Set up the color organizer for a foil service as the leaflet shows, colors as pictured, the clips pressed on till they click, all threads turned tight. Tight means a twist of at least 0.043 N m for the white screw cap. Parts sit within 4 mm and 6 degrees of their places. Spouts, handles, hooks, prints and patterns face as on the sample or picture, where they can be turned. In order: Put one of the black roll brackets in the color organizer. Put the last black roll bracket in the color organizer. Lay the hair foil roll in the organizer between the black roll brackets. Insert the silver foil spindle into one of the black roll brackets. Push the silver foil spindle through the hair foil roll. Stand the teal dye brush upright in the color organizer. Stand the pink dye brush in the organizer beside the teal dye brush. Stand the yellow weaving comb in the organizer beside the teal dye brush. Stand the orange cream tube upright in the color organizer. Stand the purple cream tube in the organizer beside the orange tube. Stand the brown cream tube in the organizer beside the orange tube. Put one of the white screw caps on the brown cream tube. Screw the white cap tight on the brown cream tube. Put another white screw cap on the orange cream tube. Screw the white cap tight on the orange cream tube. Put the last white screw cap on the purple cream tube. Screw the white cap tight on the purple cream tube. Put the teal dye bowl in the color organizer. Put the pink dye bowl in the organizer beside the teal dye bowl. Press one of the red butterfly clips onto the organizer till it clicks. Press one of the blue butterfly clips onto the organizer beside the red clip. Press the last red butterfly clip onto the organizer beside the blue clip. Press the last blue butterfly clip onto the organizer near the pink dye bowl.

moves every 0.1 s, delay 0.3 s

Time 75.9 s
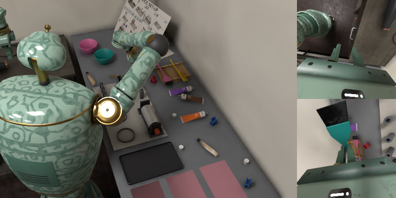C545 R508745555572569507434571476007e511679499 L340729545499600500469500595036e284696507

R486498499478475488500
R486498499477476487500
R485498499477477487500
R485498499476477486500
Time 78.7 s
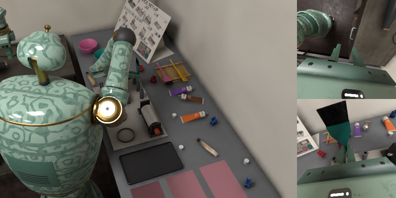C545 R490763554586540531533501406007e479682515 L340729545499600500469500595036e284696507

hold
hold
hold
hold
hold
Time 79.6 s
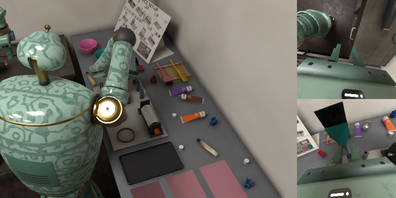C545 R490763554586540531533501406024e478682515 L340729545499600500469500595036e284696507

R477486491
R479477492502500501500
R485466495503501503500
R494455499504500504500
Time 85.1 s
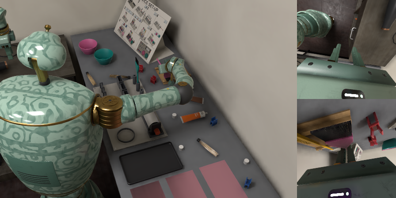C545 R522780589474567569406499465007e538724480 L340729545499600500469500595036e284696507

R483467492498491475500
R482473491497489473500
R482473491496488472500
R482473491494488472500e490469511
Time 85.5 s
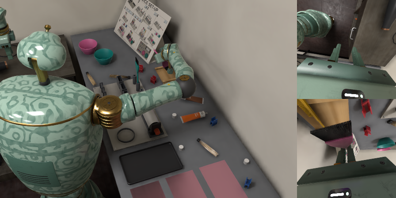C545 R518759587484572567411519458007e539713478 L340729545499600500469500595036e284696507

R481473491493488473500e486466512
R481476490491487474500
R482481490490487474500
R482485490489487475500
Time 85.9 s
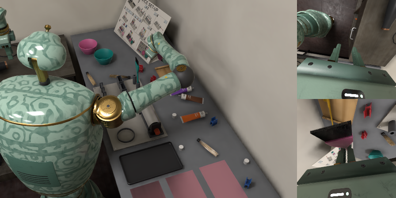C545 R511748583504578562433548443007e537702480 L340729545499600500469500595036e284696507

R481487490488487475500
R481489490486486476500
R481489490486487477500
R482489490484487478500
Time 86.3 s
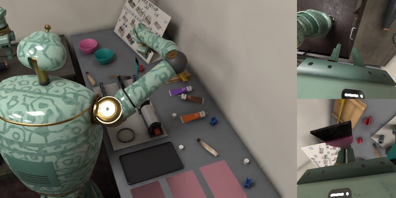C545 R504740579523582553465558426007e529689486 L340729545499600500469500595036e284696507

R481488489483487478500
R481488489482487480500
R481487489481487480500
R482489489480488481500e463485513
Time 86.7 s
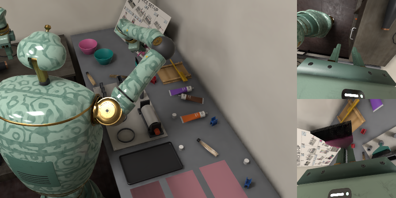C545 R496736575541581542499546411007e517678493 L340729545499600500469500595036e284696507

R482494490480488483500e465491514
R485513492484490487500e473501516
R490533494489494491500e483512518
R496542496494497495500
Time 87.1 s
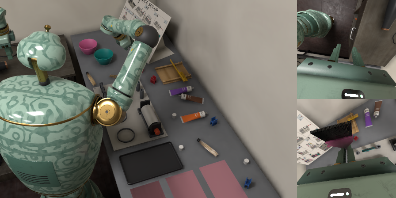C545 R488732570557577528525517405007e501669498 L340729545499600500469500595036e284696507

R499535499
R500520500
R500507499
hold
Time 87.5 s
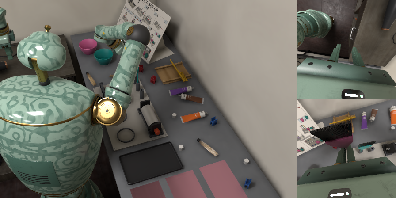C545 R484744568564574522534499406007e493673505 L340729545499600500469500595036e284697507

hold
R500503500500501501500
R500507500
R500510499
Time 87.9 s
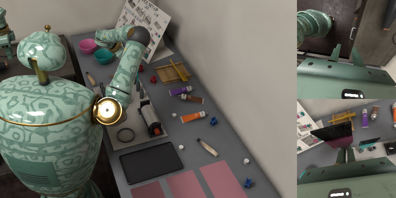C545 R484748568564574523534500406007e493675507 L340729545499600500469500595036e284696507

R500512499
R500517499
R500522500
R500525500
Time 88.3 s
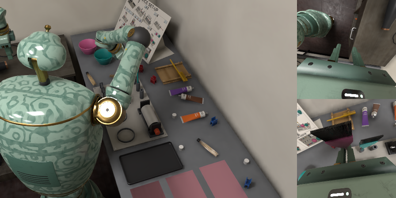C545 R484751568563574522533500406007e494677508 L340729545499600500469500595036e284697507

R500525499
R500518499
R500510499
hold
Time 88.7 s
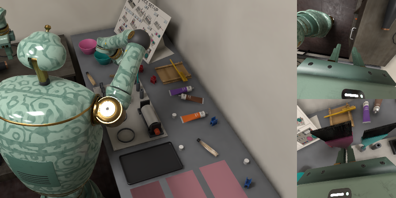C545 R484760568563574522533500406007e493681511 L340729545499600500469500595036e284697507

hold
R500501500
R500501500500500501500
hold
hold
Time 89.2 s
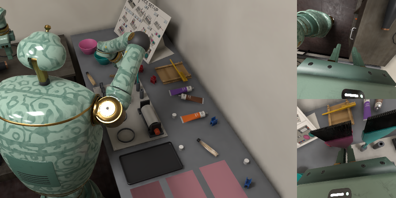C545 R484764568563574523533500406007e493684513 L340728545499600500469500595036e284696507

R500501500500500500517
hold
hold
R500499499
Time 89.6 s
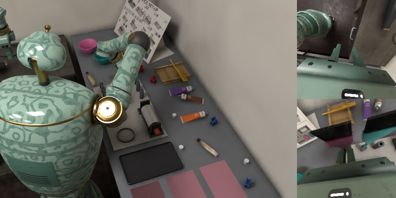C545 R484764568563574522533500406007e493685513 L340729545499600500469500595036e284696507

hold
hold
hold
hold
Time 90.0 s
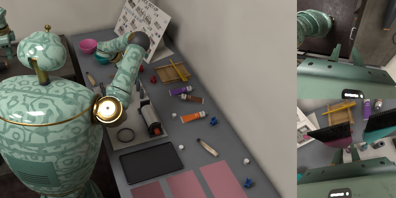C545 R484764568563574522533500406024e493685513 L340729545499600500469500595036e284697507

hold
hold
R496495498
R491489497
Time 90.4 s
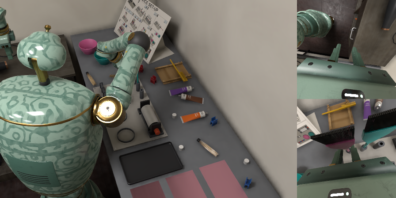C545 R484764568563574522533500406024e493685513 L340729545499600500469500595036e284696507

R485482495
R482476493
R484466493
R488458495
R494450498501500501500
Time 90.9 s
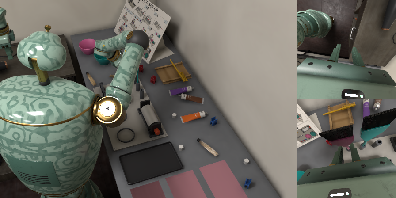C545 R481760567563574523533500406024e492682512 L340729545499600500469500595036e284696507

R501447500503501502500
R513454506509505507500
R525466511516510513500
R533480515520512517500
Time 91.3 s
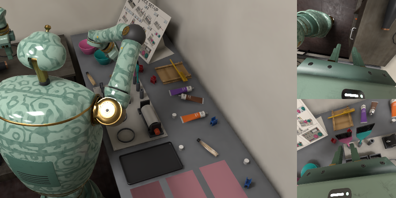C545 R476744565563574523533501406024e489672507 L340729545499600500469500595036e284696507

R534492516520513519503
R534504516519513520500
R534512516519514521500
R534520516518514522500
